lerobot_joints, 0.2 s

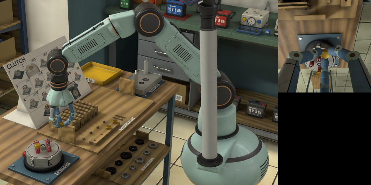R joints -34 33 83 -5 59 -111, 466 315 147, 1 -1 -100, -85 53 -1, 15, tips 0 -14 146, 14 8 146, -14 8 146. Torso joints 293. Base. Camera -476 1502 1049, 41 -79 -46, -88 -47 3
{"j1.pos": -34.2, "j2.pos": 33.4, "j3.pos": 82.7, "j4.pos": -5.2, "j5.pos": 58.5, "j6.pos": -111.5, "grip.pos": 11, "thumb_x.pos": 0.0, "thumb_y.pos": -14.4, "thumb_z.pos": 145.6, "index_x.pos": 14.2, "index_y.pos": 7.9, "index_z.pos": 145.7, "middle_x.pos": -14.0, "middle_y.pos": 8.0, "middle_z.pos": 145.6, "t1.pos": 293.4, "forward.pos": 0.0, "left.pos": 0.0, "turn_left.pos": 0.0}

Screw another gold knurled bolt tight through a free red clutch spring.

{"j1.pos": -36.3, "j2.pos": 38.3, "j3.pos": 72.9, "j4.pos": -4.8, "j5.pos": 63.4, "j6.pos": -132.9, "grip.pos": 0, "thumb_x.pos": 0.0, "thumb_y.pos": -3.4, "thumb_z.pos": 139.7, "index_x.pos": 0.1, "index_y.pos": -0.9, "index_z.pos": 137.7, "middle_x.pos": -0.4, "middle_y.pos": 0.6, "middle_z.pos": 138.3, "t1.pos": 293.4, "forward.pos": -0.1, "left.pos": 0.0, "turn_left.pos": 0.0}
